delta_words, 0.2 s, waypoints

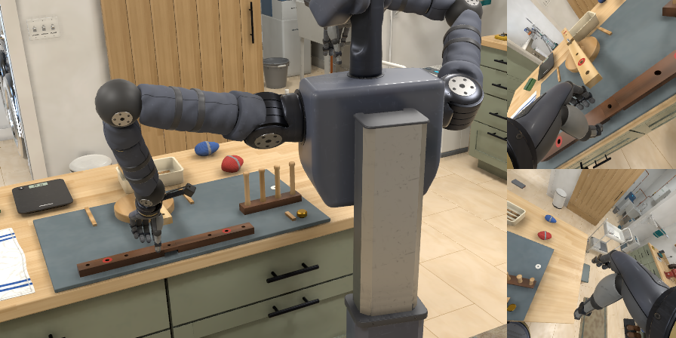R 204 418 1817, 0 100 0, -16 0 99, 96, tips 15 -12 123, 21 106 124, 4 106 125, -13 107 122, -28 104 102. L -298 821 1512, 0 100 0, 35 0 -94, 46, tips 15 -17 124, 21 -78 125, 4 -77 125, -13 -78 122, -27 -80 109. Base. Camera 1771, -2 38 92, 100 5 0

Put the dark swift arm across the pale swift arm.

R right 0 L down 12 tipaway 0 close 5t500495500i500505500m500505500r500505500l500506500 B500500500
